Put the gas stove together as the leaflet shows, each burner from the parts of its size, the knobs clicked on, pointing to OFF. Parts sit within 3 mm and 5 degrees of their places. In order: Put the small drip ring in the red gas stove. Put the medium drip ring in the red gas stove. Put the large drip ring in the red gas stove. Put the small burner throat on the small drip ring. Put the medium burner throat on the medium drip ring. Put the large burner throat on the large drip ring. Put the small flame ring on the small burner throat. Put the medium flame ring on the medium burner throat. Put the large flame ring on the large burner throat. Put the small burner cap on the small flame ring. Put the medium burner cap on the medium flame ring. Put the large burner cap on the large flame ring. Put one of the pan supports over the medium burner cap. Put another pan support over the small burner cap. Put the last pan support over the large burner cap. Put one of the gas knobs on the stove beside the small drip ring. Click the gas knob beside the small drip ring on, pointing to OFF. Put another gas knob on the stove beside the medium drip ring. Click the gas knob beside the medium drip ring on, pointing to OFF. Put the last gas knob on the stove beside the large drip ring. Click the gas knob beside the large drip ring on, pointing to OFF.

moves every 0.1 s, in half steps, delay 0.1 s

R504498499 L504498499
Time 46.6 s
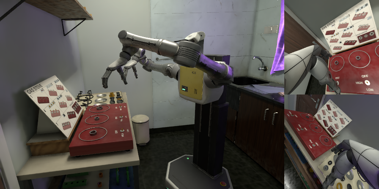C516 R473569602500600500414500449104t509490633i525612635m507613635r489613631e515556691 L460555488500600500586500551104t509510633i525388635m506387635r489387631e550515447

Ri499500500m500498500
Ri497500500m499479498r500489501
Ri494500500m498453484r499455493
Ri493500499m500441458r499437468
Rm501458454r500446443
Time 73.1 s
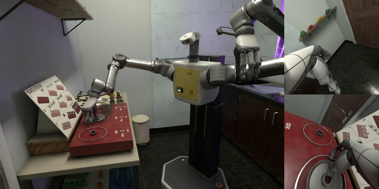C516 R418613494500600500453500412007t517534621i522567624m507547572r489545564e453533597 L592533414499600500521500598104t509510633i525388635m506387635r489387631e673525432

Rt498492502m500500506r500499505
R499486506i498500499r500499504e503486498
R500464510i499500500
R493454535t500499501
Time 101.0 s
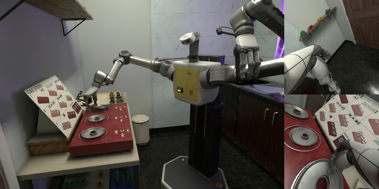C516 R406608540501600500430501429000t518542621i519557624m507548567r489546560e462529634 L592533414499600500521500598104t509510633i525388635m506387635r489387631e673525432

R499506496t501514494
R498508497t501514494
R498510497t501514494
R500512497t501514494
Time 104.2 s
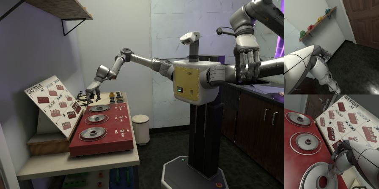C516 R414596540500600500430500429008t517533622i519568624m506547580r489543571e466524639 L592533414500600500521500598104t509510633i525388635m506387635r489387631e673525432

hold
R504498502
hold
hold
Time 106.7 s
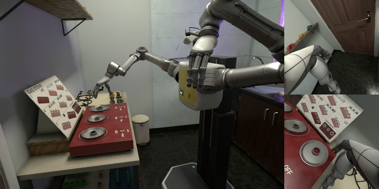C516 R421595575500600500410500457104t509490633i526612635m507612636r489543571e502523652 L543533395500600500553500585104t509510633i525388635m506387635r489387631e624525386

hold
hold
hold
hold
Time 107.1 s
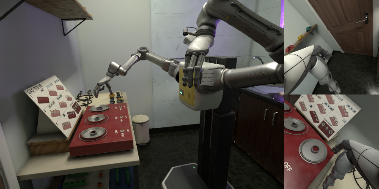C516 R422595576500600500410500457104t509490633i526612635m507612636r489543571e502523652 L543532397499600500553500585104t509510633i525388635m506387635r489387631e625525386

R511508512500498500500t501504501i500498501m500498500
R524516529500494500500t501507501i500495501m500495500
R539524546500488500500t502510500i500492500m500491499
R544530557500482500500t502510500i500490500m500490500
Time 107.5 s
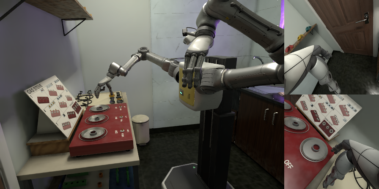C516 R425598581500600500411500453093t510497634i525607636m507607635r489543571e506525656 L542533396500600500553500585104t509510633i525388635m506387635r489387631e625525386

R549536560500478500500t502509500i500490500m500489500
R552540564500474500500t502509500i500490500m500489500
R552540564500474500500t502510500i500490500m500489500
R552540564499476498500t502511500i500490500m500489500
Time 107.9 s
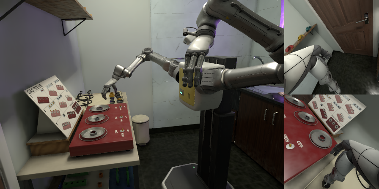C516 R434605592500600500420500441071t512508634i525595636m507595635r489543571e518527664 L542533396500600500553500585104t509510633i525388635m506387635r489387631e625525386

R548538559499478498500t502510500i500490500m500489500
R544538552500480500500t501503500i500496500m500495500
R534534542500484500500t500502500i500496500m500496500
R527530533502488499500t500502500
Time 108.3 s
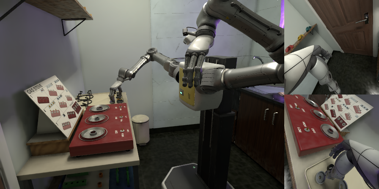C516 R443613603499600500429499429052t513517634i525585636m507584635r489543571e526528669 L542533396500600500553500585104t509510633i525388635m506387635r489387631e625525386

R519526523502492499500t501517498i499490499m500491498r500500498
R513522515t500501500i500498500m500499500r500500501
R508514507t500498500r500500501
R504508502
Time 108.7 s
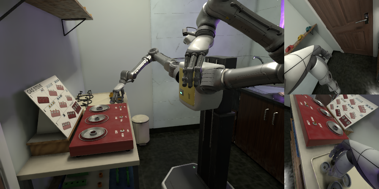C516 R446619608500600500433500426039t514524634i525580635m507580635r489543571e528528670 L542533396500600500553500585104t509510633i525388635m506387635r489387631e625525386

hold
hold
hold
R503514500
R503528500
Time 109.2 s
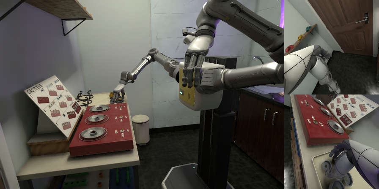C516 R447620608500600500433500426046t513519634i525582636m507582635r489543572e527529670 L542533396500600500553500585104t509510633i525388635m506387635r489387631e625525386

R503532500
R500526500
R502514499
hold
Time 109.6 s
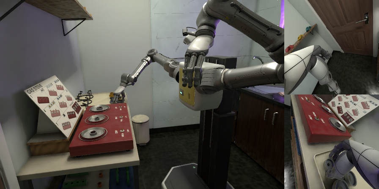C516 R447626608500600500433500426046t513519634i525582636m507582635r489543572e525530669 L542533396500600500553500585104t509510633i525388635m506387635r489387631e625525386

R503498500
hold
Rt500501500i500497500m500498500
Rt501504500i500494500m500495500
Ri500494500
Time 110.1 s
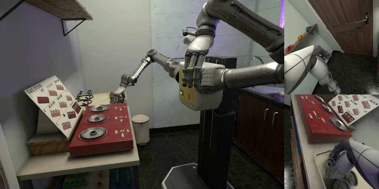C516 R447626608500600500433500426045t514520634i525581636m507581635r489543572e525530669 L542533396500600500553500585104t509510633i525388635m506387635r489387631e625525386

Rt501504500i500494500m500495500
Rt501504500i500494500m500495500
Ri500494499m500495500
Rt500499500i500499499m500495500
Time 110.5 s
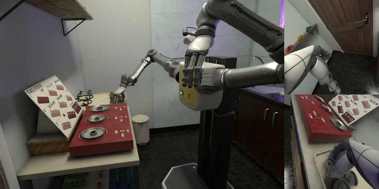C516 R447626608500600500433500426035t514523634i526574636m506574635r489543572e525530669 L542533396500600500553500585104t509510633i525388635m506387635r489387631e625525386

Rm500498500
Rt501507499i500496499m500499499r500500499
Rt501513498i499493499m500497498r500500497
R503494500t501510499i499494500m500498499
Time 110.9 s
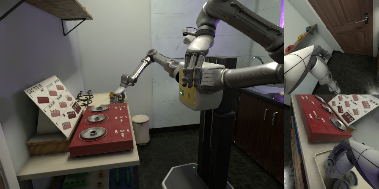C516 R447626608500600500433500426033t514523634i526573635m507573635r489543570e525530669 L542533396500600500553500585104t509510633i525388635m506387635r489387631e625525386

R500476500t501510498i499494499m500496499r500500497
R500452497t501510498i499493498r500500497
R499426488t501511498r500500497
R497410475t501511498r500500497
